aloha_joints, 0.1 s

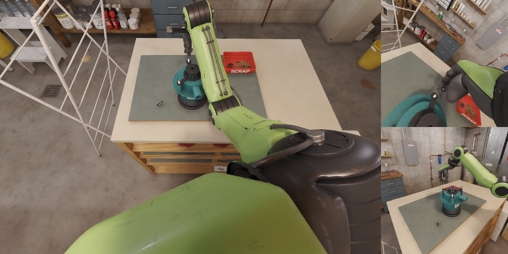R joints 40 11 90 -93 13, 653 -256 238, 3 -1 -100, 95 -30 3, 9, tips 15 33 125, 23 57 126, 7 56 126, -10 43 56. Torso joints 820. Base. Head -24 63. Camera 108 -25 694, 41 -18 -89, -40 -92 0
[0.703, 0.187, 1.576, -1.619, 0.229, 0.09, 0.015, 0.033, 0.125, 0.023, 0.057, 0.126, 0.007, 0.056, 0.126, -0.010, 0.043, 0.056, 0.820, 0.000, 0.000, 0.000, -0.414, 1.101]

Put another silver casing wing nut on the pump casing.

[0.674, 0.187, 1.567, -1.583, 0.234, 0.00, 0.015, 0.052, 0.118, 0.022, 0.049, 0.123, 0.006, 0.046, 0.121, -0.010, 0.043, 0.056, 0.820, 0.000, 0.000, 0.000, -0.414, 1.101]
